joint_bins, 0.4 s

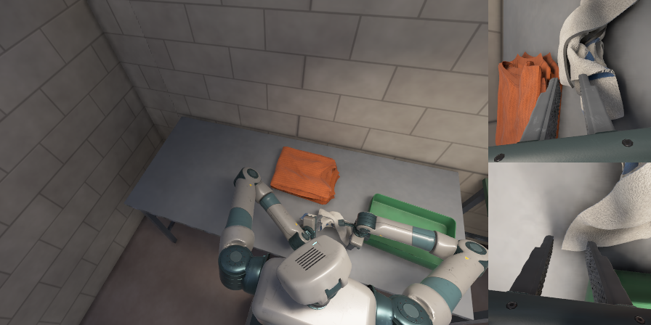R joints 63 42 -91 128 -117 87 5, 428 -171 46, 0 0 -100, 99 -15 0, 44. L joints 72 18 -118 138 5 -98 41, 471 -4 112, 72 -27 -64, -69 -17 -70, 26. Torso joints 774. Base. Camera -81 68 1342, 52 26 -81, 32 -94 -10

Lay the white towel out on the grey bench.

128 128 128 128 128 128 128 87 128 127 127 127 127 127 127 52 128 128 128 128
